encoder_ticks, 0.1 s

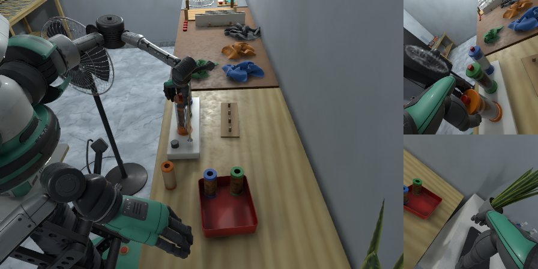R joints 72 80 -55 134 -112 80 -127, 421 -251 304, 0 0 -100, 100 0 0, 96, tips 15 -12 123, 21 106 124, 4 106 125, -13 107 122, -28 104 102. L joints 96 62 -102 102 74 -115 154, 424 379 187, -1 0 -100, 44 -90 -1, 52, tips 15 -13 124, 21 -80 126, 4 -79 126, -13 -72 121, -27 -74 110. Torso joints 313. Base. Camera 532 -521 806, -3 75 -66, 100 0 -4
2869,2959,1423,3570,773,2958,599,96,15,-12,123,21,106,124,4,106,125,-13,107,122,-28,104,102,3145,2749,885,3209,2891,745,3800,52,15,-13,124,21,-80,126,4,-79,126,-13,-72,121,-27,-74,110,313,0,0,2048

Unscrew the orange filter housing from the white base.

2870,2959,1424,3569,773,2958,599,96,15,-12,123,21,106,124,4,106,125,-13,107,122,-28,104,102,3137,2733,895,3176,2918,730,3841,51,16,-13,124,21,-81,126,4,-80,126,-13,-73,121,-27,-75,110,313,0,0,2048
